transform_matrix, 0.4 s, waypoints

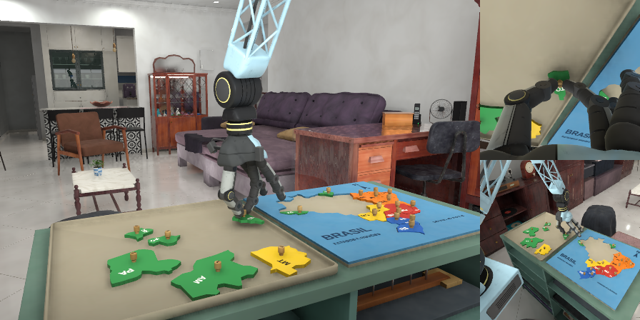R 737 -35 47, 0 -5 -100, 8 -99 5, 6, tips 0 -16 175, 30 113 166, 0 14 177, -30 112 167. Base. Camera 102 550 326, 73 -66 -19, -67 -74 -1
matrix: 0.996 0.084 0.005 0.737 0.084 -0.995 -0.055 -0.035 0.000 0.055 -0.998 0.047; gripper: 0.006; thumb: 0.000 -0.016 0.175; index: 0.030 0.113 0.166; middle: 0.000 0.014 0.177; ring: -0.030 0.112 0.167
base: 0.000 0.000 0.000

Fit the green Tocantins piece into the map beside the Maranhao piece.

matrix: 0.967 0.254 0.016 0.731 0.255 -0.966 -0.053 -0.050 0.002 0.055 -0.998 0.081; gripper: 0.000; thumb: 0.000 -0.006 0.171; index: 0.030 0.099 0.174; middle: 0.000 0.000 0.171; ring: -0.030 0.099 0.175
base: 0.000 0.000 -0.001
